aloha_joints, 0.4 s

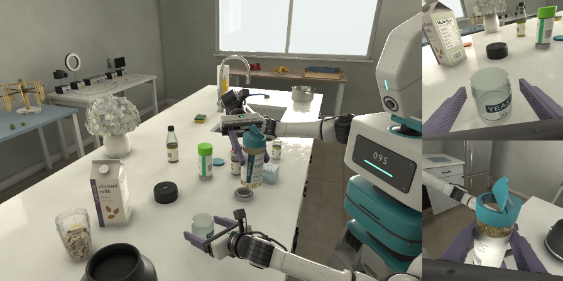R joints 70 48 -35 93 -59 81 -39, 487 -116 295, 7 90 -43, 100 -8 0, 62. L joints 61 9 -62 61 -80 35 -50, 638 -148 57, 33 -88 -34, -94 -35 1, 106. Torso joints 373. Base. Camera 818 550 686, -26 -87 -41, -96 30 -1
[1.057, 0.162, -1.085, 1.066, -1.392, 0.606, -0.870, 0.83, 1.214, 0.831, -0.618, 1.624, -1.028, 1.405, -0.674, 0.49, 0.373, 0.000, 0.000, 0.000]

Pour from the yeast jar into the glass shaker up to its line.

[1.036, 0.098, -1.067, 0.967, -1.369, 0.600, -0.961, 0.83, 1.214, 0.831, -0.618, 1.625, -1.027, 1.405, -0.674, 0.41, 0.373, 0.000, 0.000, 0.000]
